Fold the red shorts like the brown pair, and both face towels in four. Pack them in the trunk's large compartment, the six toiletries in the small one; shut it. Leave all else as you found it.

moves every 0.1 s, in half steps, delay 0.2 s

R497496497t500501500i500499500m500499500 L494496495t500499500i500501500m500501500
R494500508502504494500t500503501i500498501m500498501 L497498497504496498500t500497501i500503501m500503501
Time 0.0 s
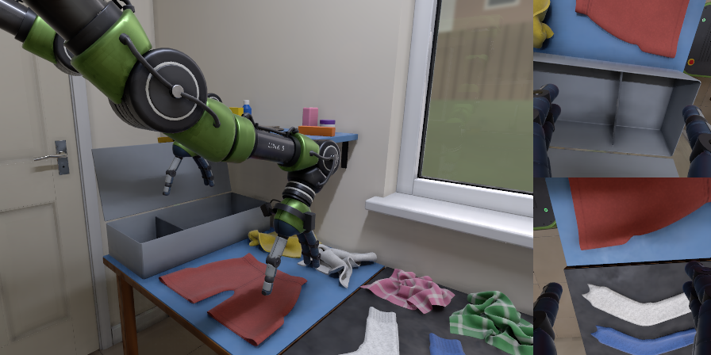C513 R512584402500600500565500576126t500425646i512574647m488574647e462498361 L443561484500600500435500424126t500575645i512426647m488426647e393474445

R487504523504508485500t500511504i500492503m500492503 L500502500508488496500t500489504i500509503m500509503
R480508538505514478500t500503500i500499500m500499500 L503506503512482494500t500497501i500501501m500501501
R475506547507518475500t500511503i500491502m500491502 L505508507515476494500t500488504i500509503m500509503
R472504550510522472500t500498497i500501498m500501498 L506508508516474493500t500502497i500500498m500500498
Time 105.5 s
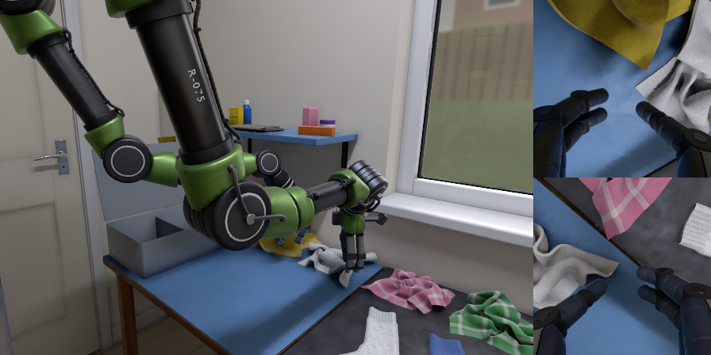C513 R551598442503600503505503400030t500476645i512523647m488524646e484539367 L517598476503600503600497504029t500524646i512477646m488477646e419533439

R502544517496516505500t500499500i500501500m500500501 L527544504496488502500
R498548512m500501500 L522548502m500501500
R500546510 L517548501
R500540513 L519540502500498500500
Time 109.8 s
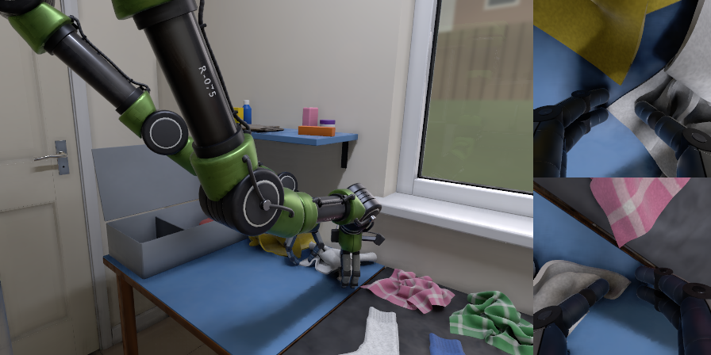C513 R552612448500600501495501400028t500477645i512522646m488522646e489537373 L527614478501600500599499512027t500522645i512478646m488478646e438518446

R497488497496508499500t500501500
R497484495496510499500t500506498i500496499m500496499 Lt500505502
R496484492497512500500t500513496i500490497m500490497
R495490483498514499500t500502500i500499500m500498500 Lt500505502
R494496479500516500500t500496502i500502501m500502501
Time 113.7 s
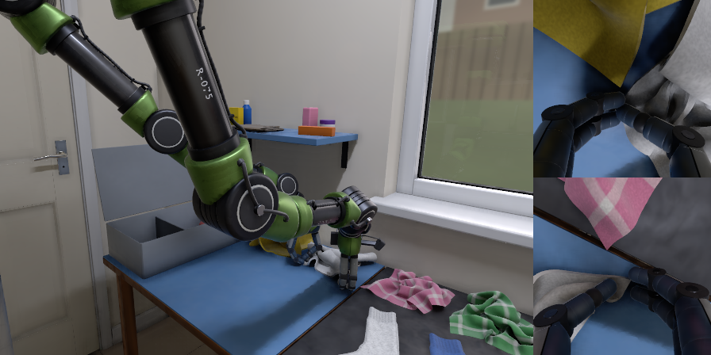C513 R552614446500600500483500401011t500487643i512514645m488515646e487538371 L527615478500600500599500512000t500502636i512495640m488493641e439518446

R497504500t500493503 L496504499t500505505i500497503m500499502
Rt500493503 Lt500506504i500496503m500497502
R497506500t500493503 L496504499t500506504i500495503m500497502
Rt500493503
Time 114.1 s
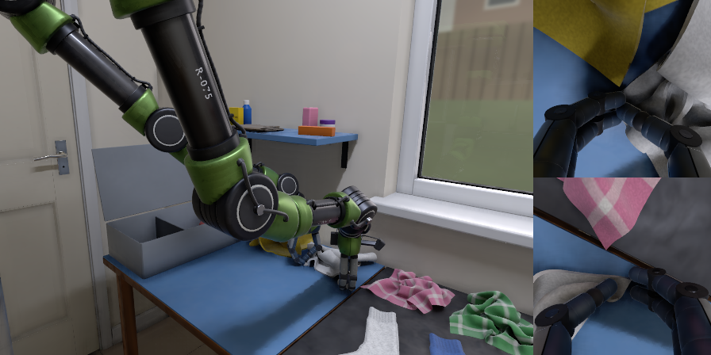C513 R551614446500600500483500401013t500486644i512516646m488516646e487538371 L528615478501600500599499512000t500504640i512495643m488493643e440517447

R497506500t500499501i500499500m500499500 Lt500506503m500498502
Rt500504499i500496499m500495499 Lt500508503i500493503m500496501
R499504502t500500501i500499500m500499500 L498504499t500509504i500492504m500496502
R499504502t500508497i500494498m500493498 Lt500509504i500491504m500495502
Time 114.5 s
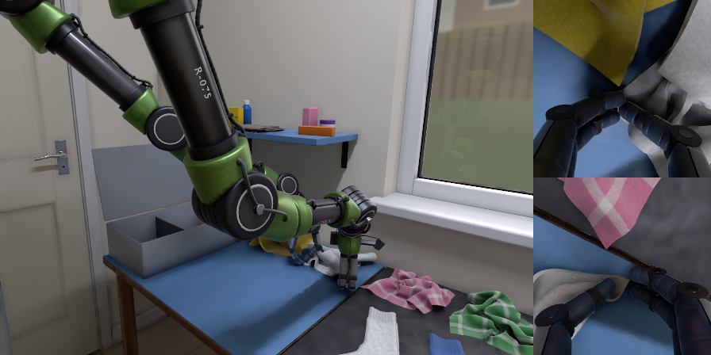C513 R551614446500600500483500401014t500485645i512516646m488516646e487538371 L528615478501600500599499512000t500505641i512495643m488491645e440516447

R497504500t500499502i500499501m500499501 Lt500509504i500491504
R497506500t500504499i500496499m500495499 L494504498t500510503i500490503m500496501
Rt500498502i500500501m500500501 Lt500506503i500494503m500499501
Rt500504499i500496499m500495499 L494504498t500506503i500493503
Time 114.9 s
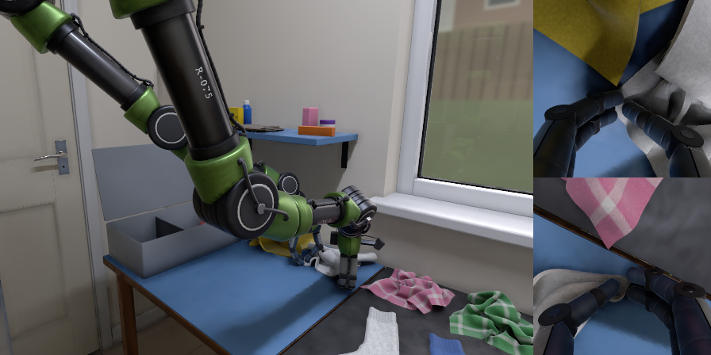C513 R551614446500600500483500401005t500490644i512512646m488512646e487538372 L528614478501600500599499512002t500509643i512492644m488488646e441516447

R497506500t500513494i500489496m500488495 Lt500500501i500499501m500503499
R499506502t500521488i500482492m500481491 L496504499t500489495i500508497m500512495
R499504502t500518490 Lt500479488i500516492m500520490
Rt500510495i500491496m500490496 L494502498i500516493m500518492
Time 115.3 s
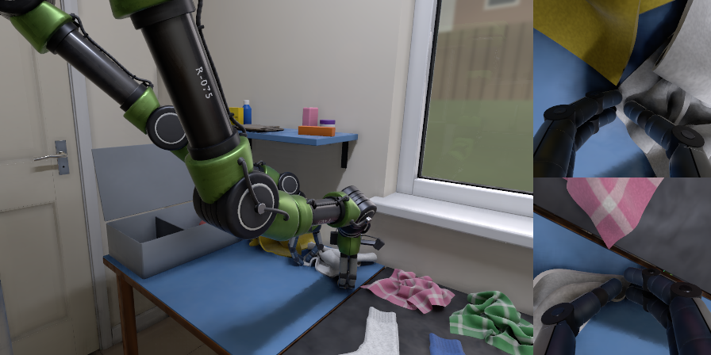C513 R551614446500600499483499401000t500496641i512506644m488506645e487538372 L528614478501600500599499512003t500510644i512492645m488488646e441516447

R499500502t500506497i500494497m500493497 Lt500486493i500510496m500514494
R497502500t500504499i500495498m500494498 L494500498t500489495i500507497m500512495
R497504500t500503500i500497499m500496499 L496502499t500491496i500506498m500511496
Rt500501500i500498499m500497499 Lt500492496i500505498m500510496
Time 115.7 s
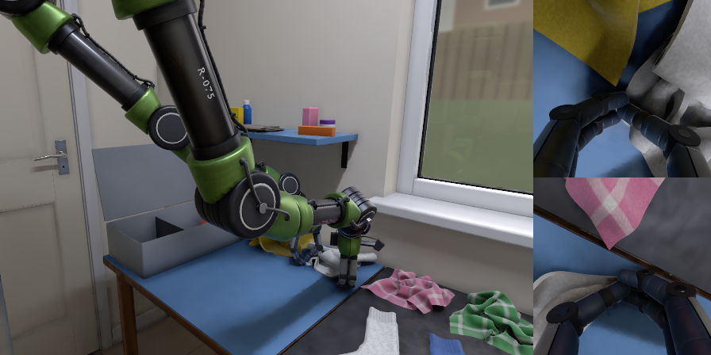C513 R551615447500600499483499401000t500499640i512504643m488504644e487537372 L528615478500600500599500512000t500504641i512498643m488493645e441516447

Rt500500501i500498500m500498500 L496504499t500494498i500503499m500508497
Rt500498501i500499500m500499500 Lt500496499i500502500m500507498
Rt500505498i500494498m500494498 Lt500489494i500508496m500513494
R499506502t500514492i500486493m500486493 L496504499t500481488i500515492m500520490
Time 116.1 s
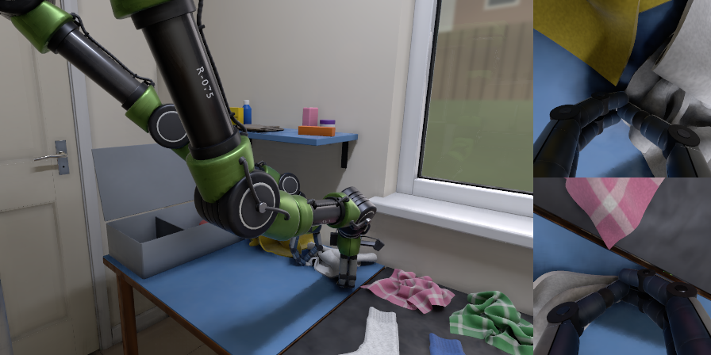C513 R551615447500600499483499401000t500499641i512505644m488504644e487537372 L529614478501600500599499512000t500504641i512498643m488492645e442515447

R499504502t500519488i500482490m500482490 Lt500480487i500516492m500521489
R499504502i500483491 L496502499
hold
Rm500483491
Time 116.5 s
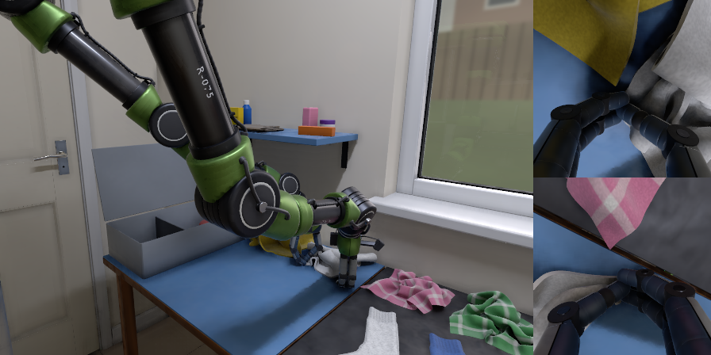C513 R552615447500600499483499401000t500501640i512503643m488503644e488537373 L529615478500600500599500512000t500502640i512499643m488496644e442514448

L496502499m500517491
hold
hold
hold
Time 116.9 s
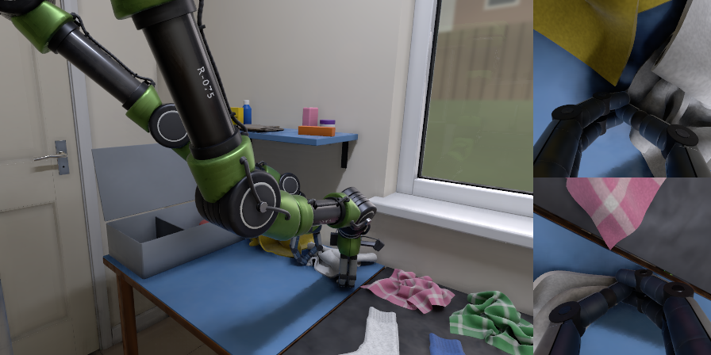C513 R552615447500600499483499401000t500502639i512502643m488502643e488537373 L529615478500600500599500512000t500502640i512499643m488496644e442514448

hold
R497498500 L496496499
R497492500 L496490499
R497484500 L496484499
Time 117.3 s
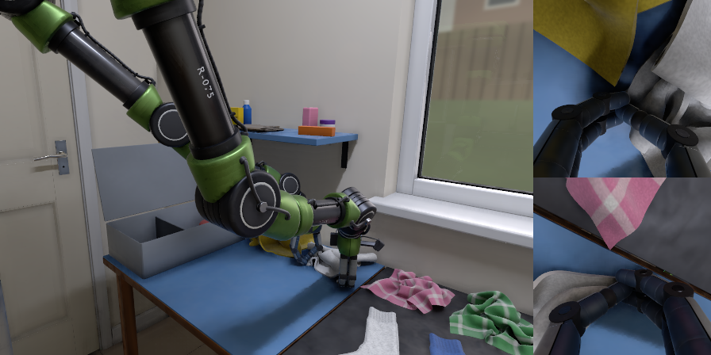C513 R551615447500600499483499401000t500502639i512502643m488502643e488537373 L529615478500600500599500512000t500502640i512499643m488496644e442514448

R499476502 L496478499
R497474500 L494474498
R498476499 L494474498t500481489
R498484499 L494482498t500483490i500515492
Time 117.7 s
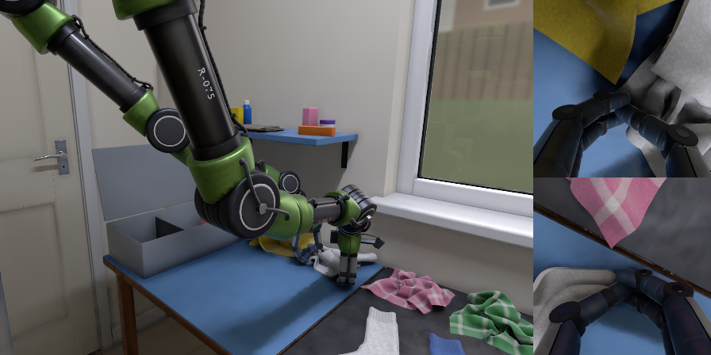C513 R552612447500600499483499401000t500502639i512502643m488502643e487538372 L529612478500600500599500512000t500500639i512500643m488498643e439518446

R498490499
Lt500483489m500515491
Lm500516491
hold
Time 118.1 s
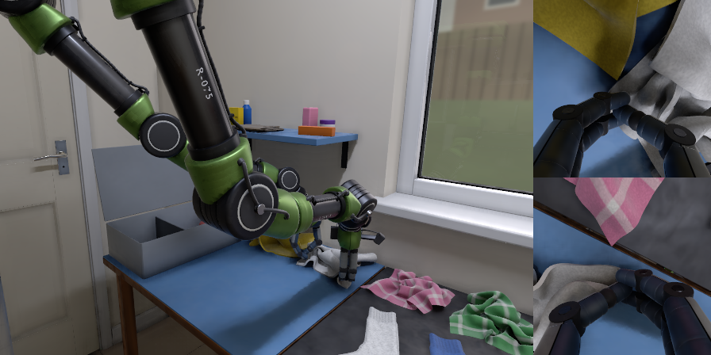C513 R552610447500600499483499401000t500502639i512502643m488502643e487538372 L528610478500600500599500512000t500499640i512500643m488498643e437520445

hold
R497496500t500512493i500488494m500488494 L496496499t500487492i500512494m500512494
R497492500t500501500i500497499m500497499 L496492499t500499499i500502499m500502499
R497490500t500483506i500513503m500513503 L494490498t500517505i500485503m500486503
R498488499t500485506i500509503m500509503 L494486498t500515505i500488504m500489503
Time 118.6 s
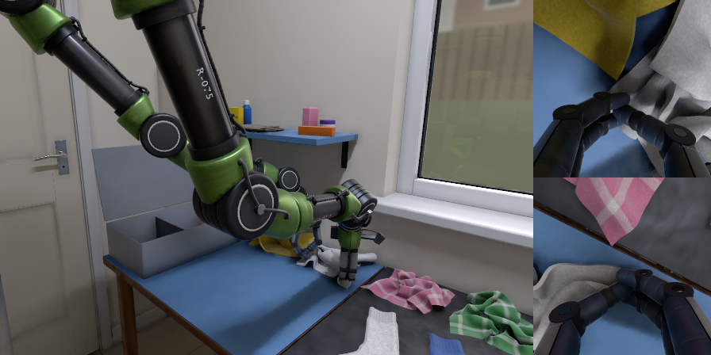C513 R552610447500600499483499401000t500501640i512503644m488502644e486538372 L528610478500600500599500512000t500500640i512499643m488498644e437520445

R498488499t500481505i500515502m500515502 L494486498t500519504i500483503m500484502
R498486499t500489502i500508501m500508501 L494486498t500511502i500491502m500491502
R497484500t500490500i500510500m500510500 L494486498t500511501i500489501m500489501
R497484500 L494486498i500494500m500494500
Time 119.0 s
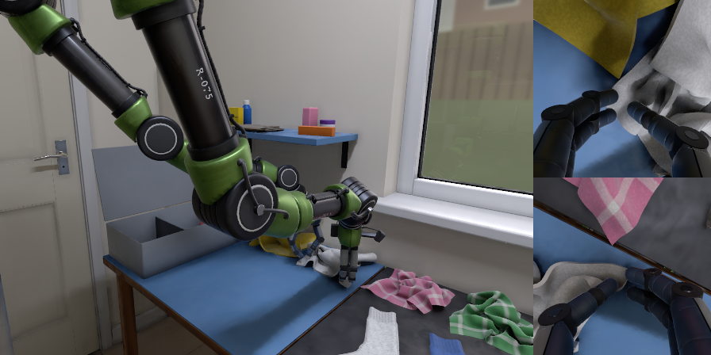C513 R552609447500600499483499401015t500483646i512516646m488515646e486538371 L528608478500600500599500512018t500518645i512484647m488484646e435522444

R497486500t500492500i500509500m500509500 L496486499t500509501i500490500m500490500
R497488500t500487500i500513500m500514500 L496486499t500512500i500487499m500488499
R498490499t500489500 L496490499t500509500i500489500
hold
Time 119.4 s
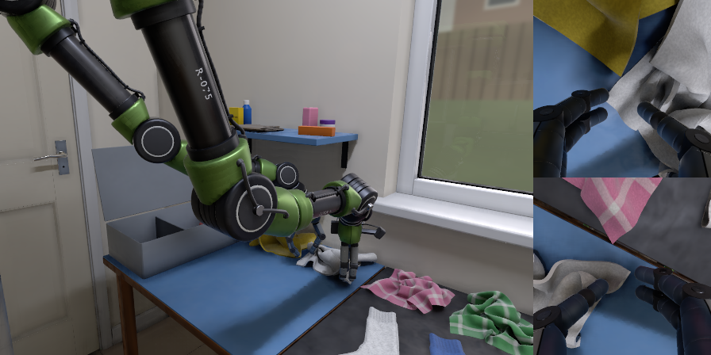C513 R552607447500600499483499401034t500473645i512525646m488525646e486538371 L527606478500600500599500512038t500528646i512474647m488474647e434523444

L496496499m500497500
Li500499500
hold
R497498500
hold
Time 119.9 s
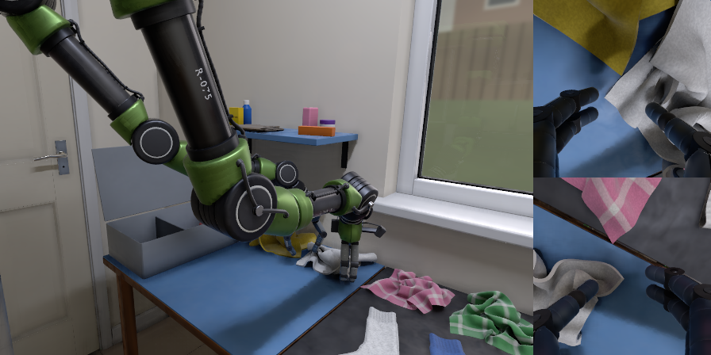C513 R552606447500600499483499401050t500466645i512533646m488533646e486538371 L527606478500600500599500512050t500534646i512467647m488467646e433523444

hold
hold
R497496500
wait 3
R499504502t500501500i500499500m500499500
R499510504501500498500t500505500i500496500m500491500
R501516506501498498500m500495500
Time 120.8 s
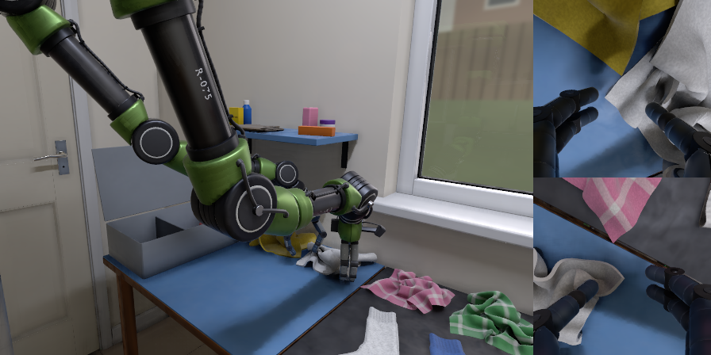C513 R552606447500600499483499401050t500466645i512533646m488533646e486538371 L527606477500600500599500512050t500534646i512467647m488467646e433523444

R499518507501496498500t500508500i500492500m500492500
R498518506501494498500t500505500i500496500
R498518506500494500500t500505500i500496500m500495500
Rt500504500i500496500
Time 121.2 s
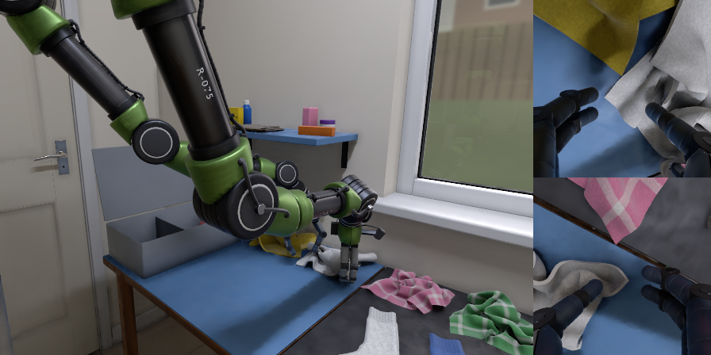C513 R552608448500600500484500401038t500472645i512527646m488526646e487538372 L527606477500600500599500512050t500534646i512467647m488467646e433523444

R497506503t500507498i500494499m500495499
Rt500502500i500498500m500499500
Rt500507498i500495499m500494499
Rt500513495i500490497m500489497
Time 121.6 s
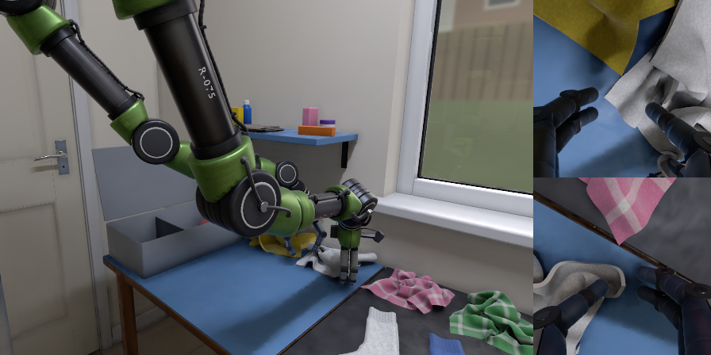C513 R552610449500600500486500401026t500478645i512522646m488521646e487537373 L527606478500600500599500512050t500534646i512467647m488467646e433523444

Rt500498501i500500501m500501501
hold
Rm500507502
hold
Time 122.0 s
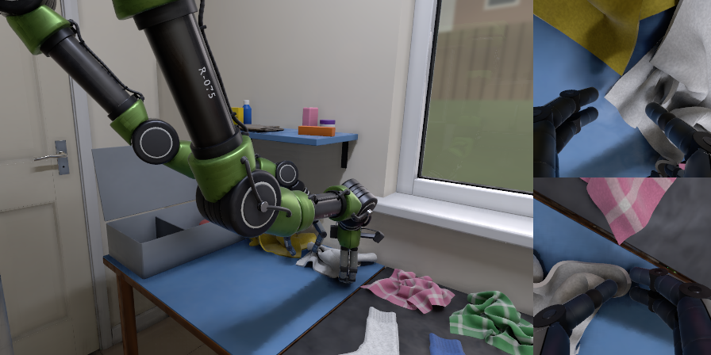C513 R552610449500600500486500401020t500481644i512519646m488518646e488537373 L527606477500600500599500512050t500534646i512467647m488467646e433523444

hold
Rt500501500i500499500m500498500
Rt500504499i500497499m500497499
Rt500501500i500498500m500498500
Rt500504499i500496499m500497499
Rt500513496i500490497m500490497
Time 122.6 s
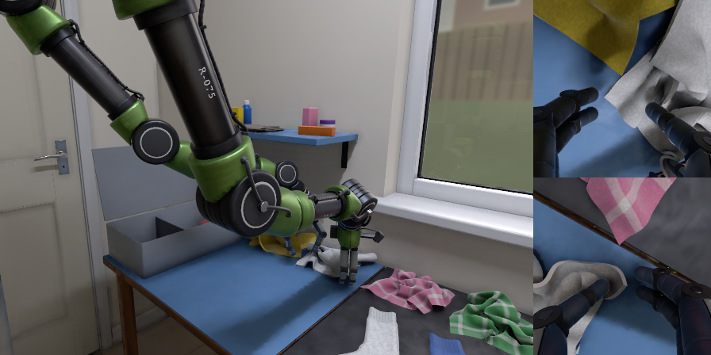C513 R552610449500600500486500401023t500479645i512520646m488520646e488537373 L527606477500600500599500512050t500534646i512467647m488467646e433523444

Rt500501500i500499500m500499500
Rt500508497i500493498m500493498
Rt500509497i500492498m500492498
hold
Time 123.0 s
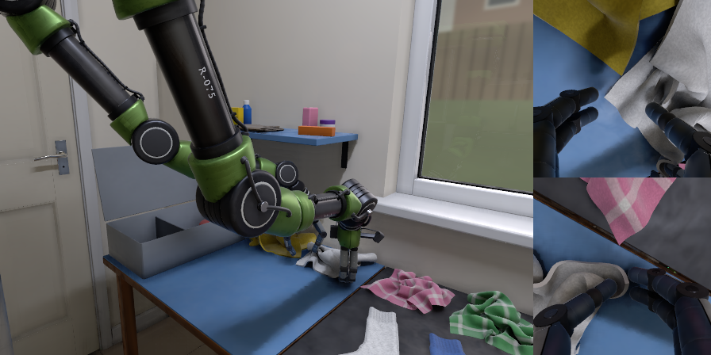C513 R552610449500600500486500401012t500486643i512515645m488515645e488537373 L527606477500600500599500512050t500534646i512467647m488467646e433523444

Rt500514494i500488496m500488496
Rt500511495i500490496m500490496
Ri500491497m500490497
Rt500511495i500491497m500490496
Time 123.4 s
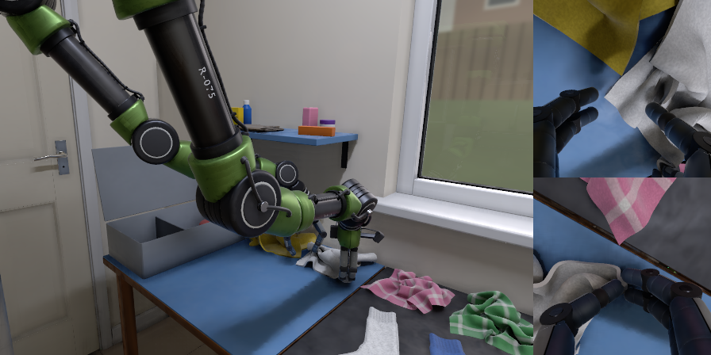C513 R552611449500600500486500401000t500493641i512508643m488509644e488537373 L527606477500600500599500512050t500534646i512467647m488467646e433523444

Rt500518490i500485494m500483493
Rt500519489i500485493m500482492
Rt500520488i500485492
Ri500485492
Rm500483491
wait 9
Rt500519489m500483492
Rt500511495i500493497m500491496
Rt500496501i500506501m500504500
Rt500486504i500514503m500512502
Rt500484504i500515503m500513502
Rt500485504i500513503m500511503
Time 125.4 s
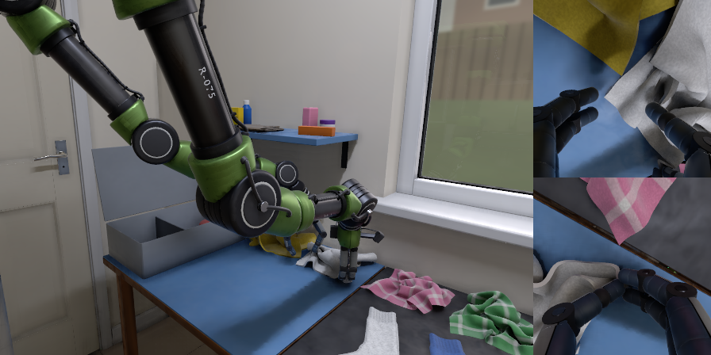C513 R552610449500600500486500401000t500495641i512505644m488507644e488537373 L527606477500600500599500512050t500534646i512467647m488467646e433523444

Rt500494501i500505501m500505501
Rt500499501
Rt500501500i500499500
R499502502
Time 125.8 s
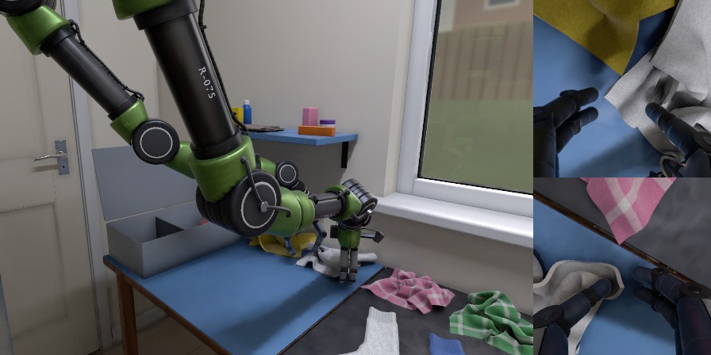C513 R552610449500600500486500401023t500479646i512520647m488519646e488537373 L527606477500600500599500512050t500534646i512467647m488467646e433523444

R499508504
R501512506
R501514506
R499510504
hold
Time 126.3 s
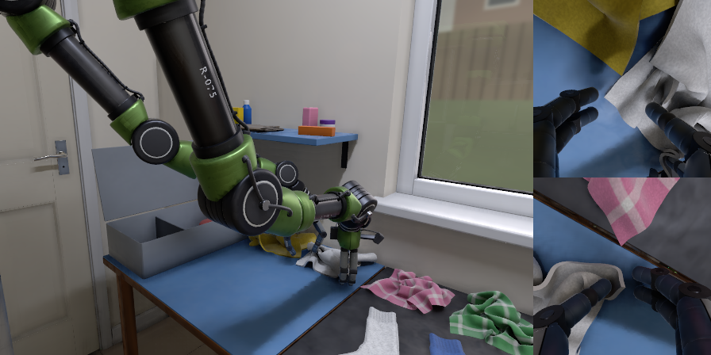C513 R552612450500600500486500401022t500480645i512519647m488519646e488537374 L527606477500600500599500512050t500534646i512467647m488467646e433523444

hold
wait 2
Rt500505499i500495499m500496499
Rt500501501i500498500m500497501
Rt500507498i500493498m500494499
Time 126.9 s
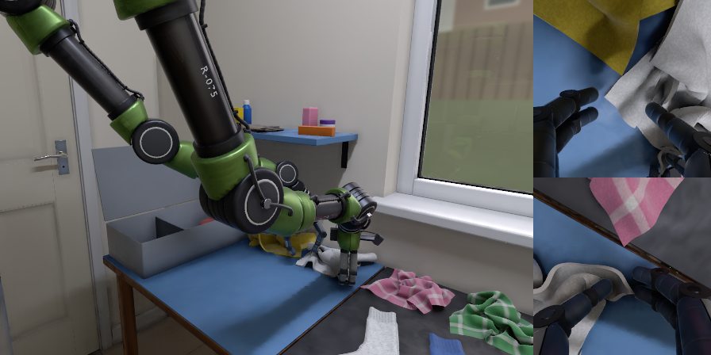C513 R552613450500600500486500401020t500482645i512518647m488519646e489536374 L527606477500600500599500512050t500534646i512467647m488467646e433523444

Rt500501501i500498500m500498501
Rt500504499i500496499m500497499
Rt500509496i500492497m500492497
Rt500514494i500488496m500488496
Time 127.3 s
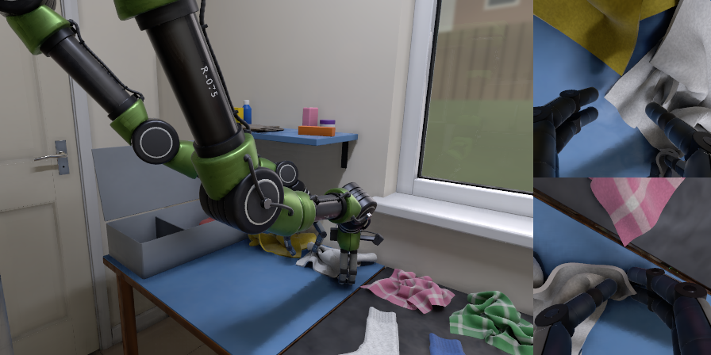C513 R552613450500600500486500401012t500486644i512514646m488515646e489536374 L527606478500600500599500512050t500534646i512467647m488467646e433523444

Rt500515493i500488495m500488495
Rt500515493i500487495m500487495
Rt500517491i500486494m500486494
Rt500518489i500484492m500484492
Rt500519489i500484492m500483492
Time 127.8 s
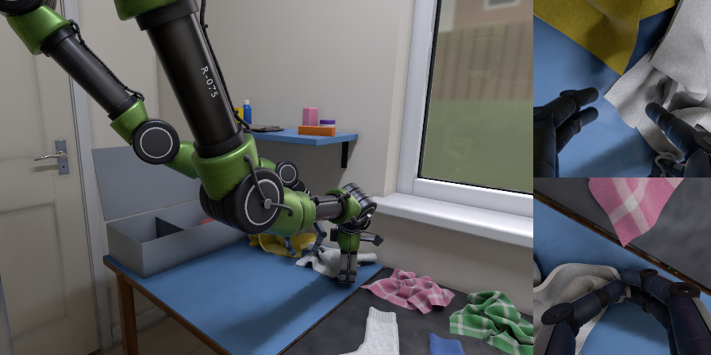C513 R552613450500600500486500401000t500496641i512505643m488507643e489536374 L527606477500600500599500512050t500534646i512467647m488467646e433523444

Ri500484492
hold
Ri500484492
Rt500519489
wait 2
Rm500483492 L490502497i500501500
Ri500483492 L482506493500502500500t500494499i500505499m500504500
L475512493500504500500t500497500i500504500m500503500
L475514493500506500500t500495500i500506500m500505500
Rt500520488 L478518492t500497500i500504500m500505500
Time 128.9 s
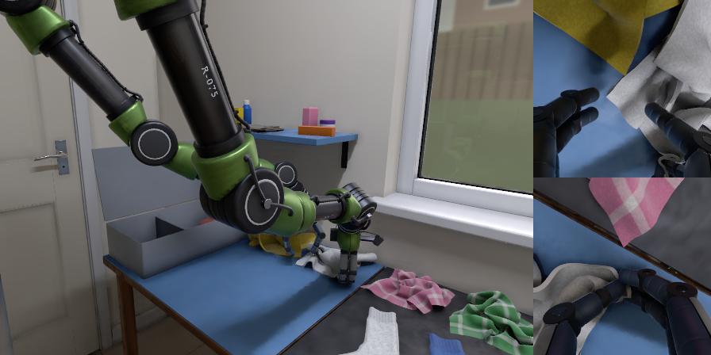C513 R552613450500600500486500401000t500496641i512505644m488507644e489536374 L525607477500600500599500512044t500531645i512470647m488469646e431525443

Ri500483491m500483491 L482522493t500493499i500506499m500505499
L488522496t500498500i500502500m500503500
L490524497t500492498i500507498m500506499
L494516498t500501501i500499501m500500501
